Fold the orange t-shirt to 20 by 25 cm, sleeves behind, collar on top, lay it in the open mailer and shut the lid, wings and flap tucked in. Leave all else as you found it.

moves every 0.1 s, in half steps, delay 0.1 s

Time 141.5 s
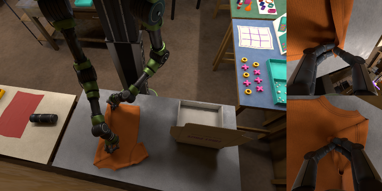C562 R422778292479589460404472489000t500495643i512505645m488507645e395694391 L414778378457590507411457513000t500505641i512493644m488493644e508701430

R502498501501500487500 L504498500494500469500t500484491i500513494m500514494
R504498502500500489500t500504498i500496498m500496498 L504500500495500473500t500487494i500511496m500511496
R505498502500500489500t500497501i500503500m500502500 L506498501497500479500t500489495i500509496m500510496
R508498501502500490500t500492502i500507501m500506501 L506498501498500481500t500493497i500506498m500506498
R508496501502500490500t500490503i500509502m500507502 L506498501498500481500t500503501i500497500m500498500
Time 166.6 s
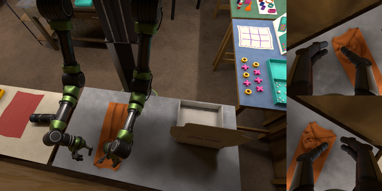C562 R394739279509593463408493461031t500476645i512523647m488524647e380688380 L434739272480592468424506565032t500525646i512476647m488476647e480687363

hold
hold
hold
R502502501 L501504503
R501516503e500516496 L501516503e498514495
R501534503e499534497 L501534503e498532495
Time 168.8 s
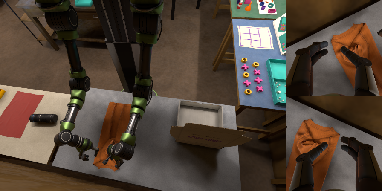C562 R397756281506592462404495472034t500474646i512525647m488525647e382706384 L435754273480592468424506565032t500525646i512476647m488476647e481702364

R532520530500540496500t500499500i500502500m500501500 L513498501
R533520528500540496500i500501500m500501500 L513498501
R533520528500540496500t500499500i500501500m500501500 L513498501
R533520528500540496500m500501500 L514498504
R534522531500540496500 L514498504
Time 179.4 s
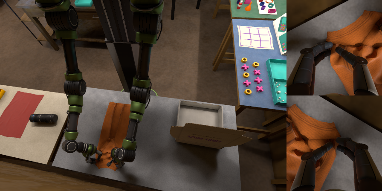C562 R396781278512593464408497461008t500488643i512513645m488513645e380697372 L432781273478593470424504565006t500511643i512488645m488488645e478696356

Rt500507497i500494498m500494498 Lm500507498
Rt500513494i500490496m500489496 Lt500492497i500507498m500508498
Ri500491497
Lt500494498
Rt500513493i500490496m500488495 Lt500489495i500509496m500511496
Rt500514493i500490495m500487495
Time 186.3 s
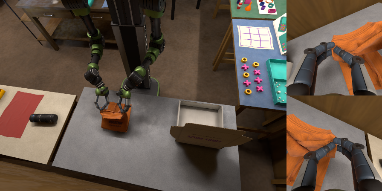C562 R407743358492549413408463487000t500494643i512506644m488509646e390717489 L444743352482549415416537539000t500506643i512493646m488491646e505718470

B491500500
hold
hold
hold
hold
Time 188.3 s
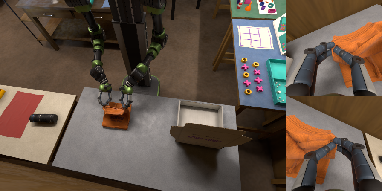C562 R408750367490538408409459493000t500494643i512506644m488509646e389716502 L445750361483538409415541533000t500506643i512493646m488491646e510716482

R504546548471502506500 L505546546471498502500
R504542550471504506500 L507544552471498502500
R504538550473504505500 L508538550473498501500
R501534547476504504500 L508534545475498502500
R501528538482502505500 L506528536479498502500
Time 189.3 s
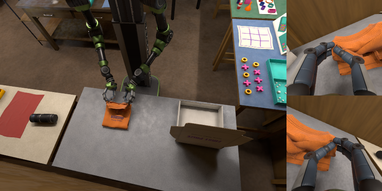C562 R409763381486509401412453509000t500494643i512506644m488509646e384712513 L447763375484508402414547518000t500505643i512493646m488491646e520713488

hold
hold
R499498502
hold
L498500499
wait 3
R501502507 L501500507
R502504514 L503502512
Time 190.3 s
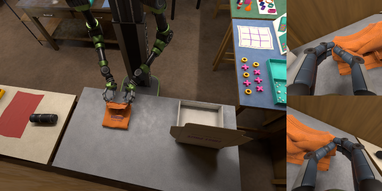C562 R409763381486509401412453509000t500494643i512506644m488509646e384712513 L447763375484508402414547518000t500505643i512493646m488491646e519713488

R503506521 L504504520
R503506521 L503506521
R502504519t500504498i500497499m500494498 L502506519t500496498i500505498m500506497
R501504513t500496501i500504501m500501500 L503504512t500504501i500498500m500500499
R500502509t500491503i500508502m500505501 L502502510t500509502i500494501m500495500
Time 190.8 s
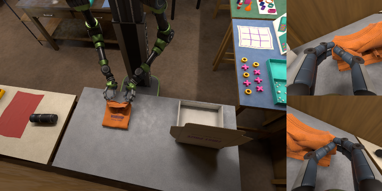C562 R410764384486509401412453509000t500494643i512506645m488509646e382711515 L447764378484508402414547518000t500506643i512493646m488491646e521713489

R501502507t500490503i500509502m500506501 L503502508502500501500t500509502i500493501m500494501
R500502509t500490502i500509502m500508501 L501502507t500511502i500492501m500491501
R500504509t500495500i500505500m500504500 L501502507t500506501m500495501
R499504508502500501500t500495500i500506500m500506500 L501504507t500506500i500494500m500494500
R499504508i500503500m500503500 L503504508501500498500t500503500
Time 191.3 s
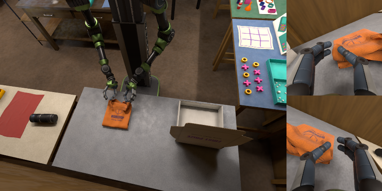C562 R410765386486509401412453509017t500482646i512516647m488516647e381711516 L448765380484509402413546519017t500518646i512484647m488484647e523712490

R499502508t500495500i500506500m500506500 L503504508t500505500i500494500m500494500
R500502509503500499500t500496500 L503502508503500499500m500496500
R500496511505498498500 L504496511504500500500
R498492514508498497500 L507490514509500500500
R495484520513498495500 L511484520515500500500
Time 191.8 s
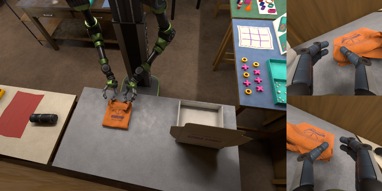C562 R410765388486511402412453507029t500476646i512522647m488522647e381710517 L448765381484510402414547519029t500524646i512478647m488477647e524712490

R494478528520498494500 L515478524522500501500
R491470535526498492500 L521472531527500499500
R488466541530498492500 L525468533531502499500
R486462535533500491500 L524462530533502500500
R486458526533500491500 L521456523535500500500
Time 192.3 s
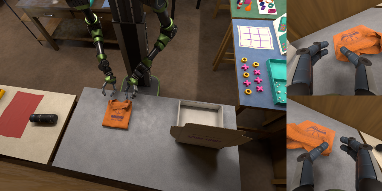C562 R409761393489525404410457499030t500476646i512523647m488523647e382707525 L451761387483525405414543527030t500524646i512477647m488477647e528708497

R486454516534500489500 L517452512534500502500
R486452507534502489500 L514450502534500502500
R488452501531502490500 L512452499531500503500
R489456500526502490500 L510456498528500502500
R491464500521500492500 L508464497523498502500
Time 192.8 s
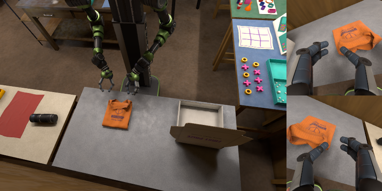C562 R406752397492547412407466491030t500476646i512523647m488523647e388705529 L455752390482547414414534537030t500524646i512477647m488477647e525706504

R493474501516500494500 L505472498517498501500
R496484500 L503484499511500500500
hold
hold
hold
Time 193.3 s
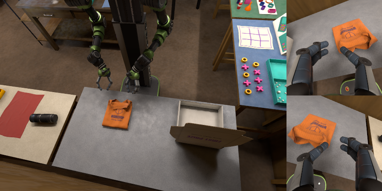C562 R405747397493557418405471487030t500476646i512523647m488523647e391706527 L456747389482556420413529540030t500524646i512477647m488477647e521707504

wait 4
R501500498
hold
hold
R500500500
hold
hold
R500502496505502498500 L500500496504498500500
R501502487511504496500 L497502488511496500500
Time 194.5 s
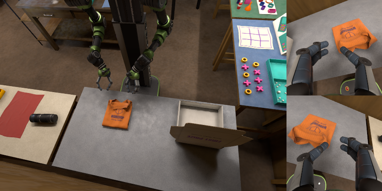C562 R405747397493557418405471487030t500476646i512523647m488523647e391706527 L456747389482557420413529541030t500524646i512477647m488477647e521708504

R502504477517506492500 L495504478519494502500
R503508469524508491500 L493508468525490503500
R504510458530510487500 L490510460533488504500
R504510452535512485500 L488512453538486504500
R506510448538514484500 L489512451542486504500
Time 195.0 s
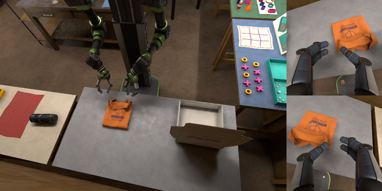C562 R406749392493568427403479489030t500476646i512523647m488523647e391711518 L454749384485568429411521540030t500524646i512477647m488477647e516711497

R506512448540514485500 L489510451542486504500
R506512448540514485500 L489510451542486504500
R503512449540514485500 L487510450542486504500
R504512447540514485500 L487512450542486504500
R506514448540514485500 L489514451542486504500
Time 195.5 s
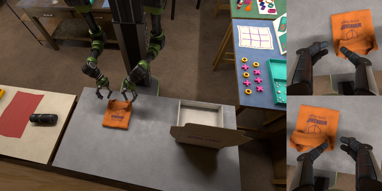C562 R407752381496586449400492494030t500476646i512523647m488523647e392717496 L452752374489586451407508535030t500524646i512477647m488477647e506717477

R506520448541514488500 L489520451541486501500
R506530448541514492500 L491528452541486497500
R506536448542514495500 L490534454541488492500
R506540448542514495500 L489538456542488490500
R504540447541514497500 L489538456542488490500
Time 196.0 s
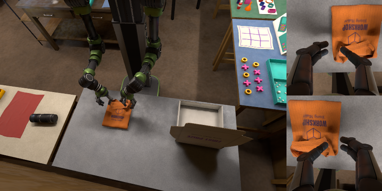C562 R408759371499597477400500503030t500476646i512523647m488523647e391718472 L450758365494597477404500527030t500524646i512477647m488477647e498718456

R504542447541514497500 L490538454541486492500
R506542448541512497500 L490538454541486492500
R507542451541512497500 L491540456541486492500
R506546463537510497500 L493542468536490492500
R504550477530506496500 L495544482529494494500
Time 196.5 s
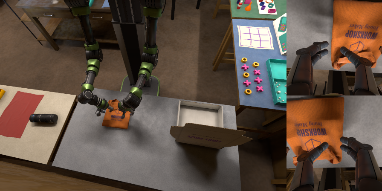C562 R409768360501600507401500513030t500476646i512523647m488523647e391713448 L448767356501600507402500517030t500524646i512477647m488477647e491713434

R502548495523504497500 L497540497521496497500
R503538503514502498500 L500534504514498498500
R502524505 L501520507
hold
L501502503
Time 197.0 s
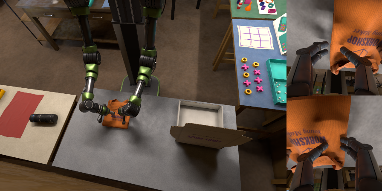C562 R409776359503598520401500515030t500476646i512523646m488523647e391707436 L447774355503598520401500515030t500524646i512477647m488477647e488708424

R501500503500500500500
hold
hold
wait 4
R500498509501500503500 L499500506
R501496516500500504500 L501500513
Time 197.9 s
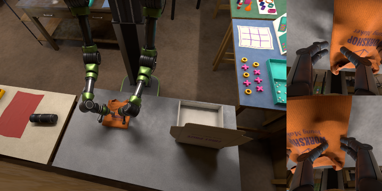C562 R410777359503598520401500515030t500476646i512523646m488523647e391707436 L448774355503598520401500515030t500524646i512477647m488477647e488708424

R502496525501500507500 L503500523
R505496533502500510500 L504500530
R506496540502500514500 L504502539
R508496545502500514500 L504504544
R505498551501500512500 L504502548
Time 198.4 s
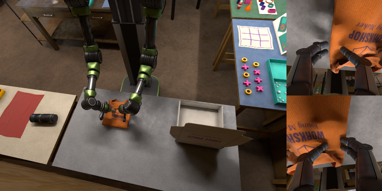C562 R410776365497598521401493515030t500476646i512523646m488523647e392710441 L448775360503598520401500515030t500524646i512477647m488477647e489710428

R505498553 L506500549
R505496553 L505500551
R505496553 L504500548
R505496553 L504500548
R503498552 L504500550
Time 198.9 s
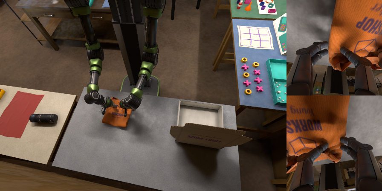C562 R411776375493597522402489515030t500476646i512523646m488523647e393714451 L449775370503598520401500515030t500524646i512477647m488477647e492714437

R503498552 L505500551
R503500552501500498500 L504500550
R505500553 L504500548
R505500553499500497500 L504502548
R505500553 L504502548
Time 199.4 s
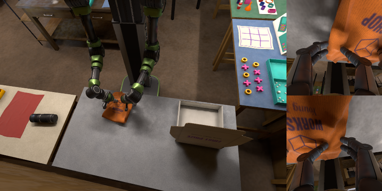C562 R412776385494597522402490515030t500476646i512523646m488523647e393716461 L450775379503598520401500515030t500524646i512477647m488477647e494716446

R505500553499500497500 L505502551
R505500553497500497500 L505502551497500501500
R505500551495500496500 L505502551
R505502553 L505502553497500501500
R503500552495498496500 L505500551496500500500
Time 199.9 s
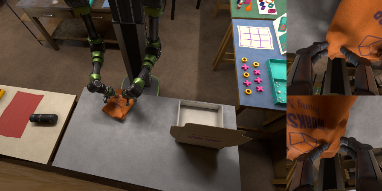C562 R413776396496598520401493515030t500476646i512523646m488523647e392718472 L451776389503598519401500515030t500524646i512477647m488477647e498718456

R503494547494498495500 L505492546493500501500
R503484541489500495500 L506484540490500502500
R502476534487500494500 L507476534488500501500
R503472528487500494500 L507470527488500501500
R502474521489500495500 L506472520490500502500
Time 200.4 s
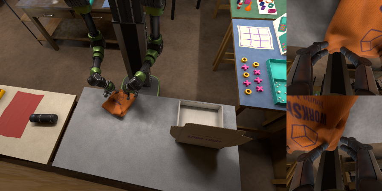C562 R414773404499599513401497515030t500476646i512523646m488523647e391718484 L452774398502599513401500515030t500524646i512477647m488477647e502718467

R500480515491500496500 L504478515493500501500
R500488509 L502486510496500500500
hold
hold
hold
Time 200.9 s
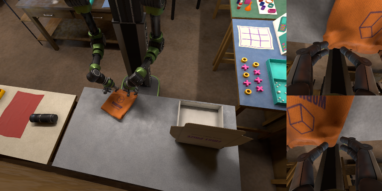C562 R414770406501600509401500515030t500476646i512523646m488523647e391718490 L453770400502600508401500515030t500524646i512477647m488477647e504718471

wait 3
L501500503
hold
hold
R495492496497504501500 L499492493497504501500
R492484490495508502500t500499500i500501500m500501500 L497484483495508502500t500501500i500499500m500499500
R485472480490514502500 L493474466490514502500
R479466473488518501500 L492466450488520503500
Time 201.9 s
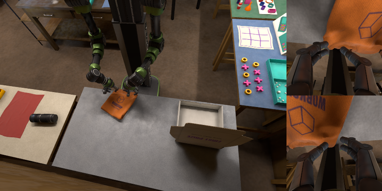C562 R413769405501600507401500517030t500476646i512523646m488523647e391718490 L453769399502600507401500517030t500524646i512477647m488477647e503718471

R473470463488524503500 L486470434488524503500
R471480458490526502500 L478478422490526502500
R469494453493528501500 L469492413495526502500
R470504451497526501500 L463504406497526501500
R470512451499526502500 L460512405497526501500
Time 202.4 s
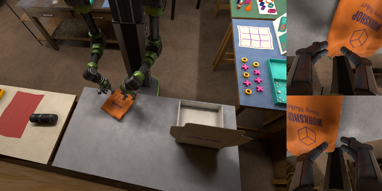C562 R408765397500600500405500532032t500475646i512524646m488524647e392718489 L449765385500600500405500532032t500525646i512476647m488476647e498718459

R470516451499524502500 L459514407498526499500
R472516454499524502500 L463514413500524500500
R476512461497520501500 L467512423500520500500
R481510469498516499500 L473508439499516502500
R486506478498512499500 L480506456497512501500
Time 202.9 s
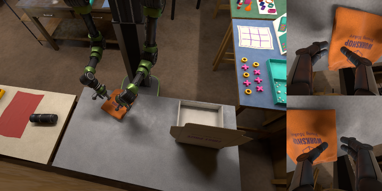C562 R402768387500600500412500548032t500475646i512524646m488524647e392718482 L441768366500600500412500548032t500525646i512476647m488476647e490714437

R492504488500508500500 L487502475
hold
R500500500 L499498497500502500500
hold
hold
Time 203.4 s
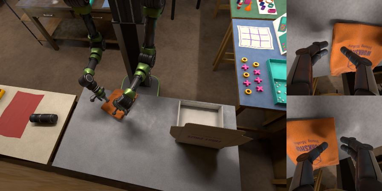C562 R400769384500600500415500553032t500475646i512524646m488524647e391718480 L438769360500600499415500553032t500525646i512476647m488476647e487711431

hold
R499504502498500499500t500499500i500501500 L499502502t500501500m500499500
R499508502497500497500m500501500 L499508502501500503500i500499500
R500514504495500496500t500499500i500501500 L498514504502500505500t500501500m500499500
R501520503496500494500t500498500i500502500m500502500 L498520504503500508500t500502500i500498500m500498500
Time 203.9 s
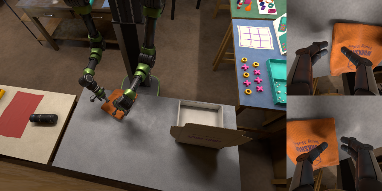C562 R400770384501600499415501553033t500474646i512524647m488524647e391718480 L438770360499600500415499553033t500526646i512476647m488476647e487711431

R501526503494500493500 L498526505505500509500
R501530503494500493500 L498530505505500509500
R501532503496500494500 L498528505
R502528501 L498526504
R502522501 L499520502
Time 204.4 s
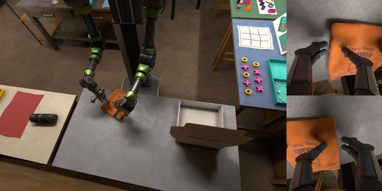C562 R400776384505600496415506553036t500473646i512526647m488526647e392718482 L437775361494600503416493553036t500527646i512474647m488474647e487711430

R502516501 L499514502
L501508503
L501504503
hold
Rt500501500m500499500 Lt500499500i500501500m500501500
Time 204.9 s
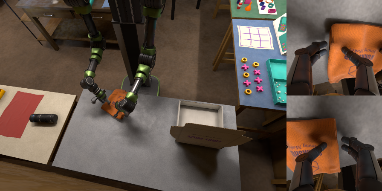C562 R401778384506600496416507553036t500473646i512526647m488526647e392718482 L437778361494600503416493553036t500527646i512474647m488474647e487711430

Rt500505499i500497499m500496499 Lt500495499i500504499m500503499
R502500501t500504500i500497500m500496500 Lt500496500i500504500m500504500
Rt500505498i500496499m500496499 L499498502t500495499i500504499m500504499
Rt500511496i500491498m500491498 Lt500488496i500509497m500509497
Rt500502500i500499500m500499500 L498498504t500497499i500502499m500502499
R502498501t500505499i500497499m500496499 Lt500493498i500505499m500505499
